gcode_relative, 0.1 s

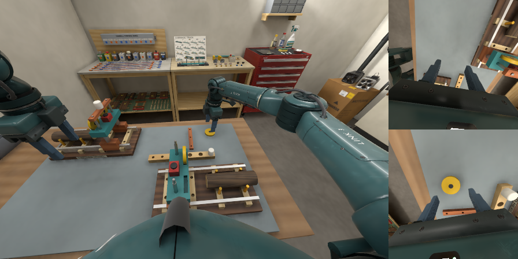R 612 -141 78, -1 5 -100, -99 -14 0, 72. L 378 319 240, 0 0 -100, 100 -1 0, 58. Base. Camera 112 -8 511, 73 -7 -67, -10 -100 0

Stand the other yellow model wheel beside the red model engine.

T1 G91 G1 X1.5 Y-0.7 Z-7.6 A-0.8 B-0.1 C0.1 S71.8
